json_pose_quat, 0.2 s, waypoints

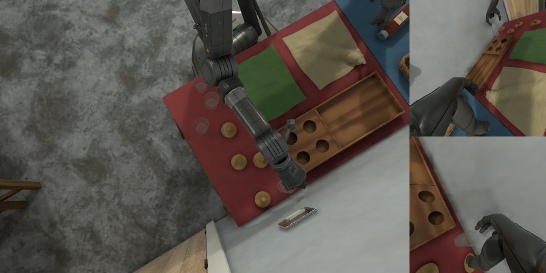R 590 -409 915, 8 -16 -98, 96 28 3, 60, tips 15 9 124, 24 84 126, 6 84 125, -10 40 66, -21 39 60. L 375 183 977, 0 0 -100, -79 61 0, 68, tips 15 -6 124, 24 -88 125, 6 -88 125, -10 -40 67, -21 -39 60. Base. Camera 454 -646 2057, -12 11 -99, 66 75 0
{"right": {"position": [0.590, -0.409, 0.915], "rotation": [0.077, 0.599, 0.796, -0.040], "gripper": 0.060, "thumb": [0.015, 0.009, 0.124], "index": [0.024, 0.084, 0.126], "middle": [0.006, 0.084, 0.125], "ring": [-0.010, 0.040, 0.066], "little": [-0.021, 0.039, 0.060]}, "left": {"position": [0.375, 0.183, 0.977], "rotation": [0.002, -0.442, 0.897, 0.000], "gripper": 0.068, "thumb": [0.015, -0.006, 0.124], "index": [0.024, -0.088, 0.125], "middle": [0.006, -0.088, 0.125], "ring": [-0.010, -0.040, 0.067], "little": [-0.021, -0.039, 0.060]}, "base": [0.000, 0.000, 0.000]}

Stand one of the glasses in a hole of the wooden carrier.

{"right": {"position": [0.608, -0.411, 0.910], "rotation": [0.150, 0.485, 0.858, -0.072], "thumb": [0.015, 0.010, 0.124], "middle": [0.006, 0.085, 0.125], "little": [-0.021, 0.040, 0.060]}, "left": {"position": [0.376, 0.183, 0.977], "rotation": [0.002, -0.445, 0.896, -0.002], "gripper": 0.067, "thumb": [0.015, -0.005, 0.124], "index": [0.024, -0.089, 0.125], "ring": [-0.010, -0.040, 0.066]}}
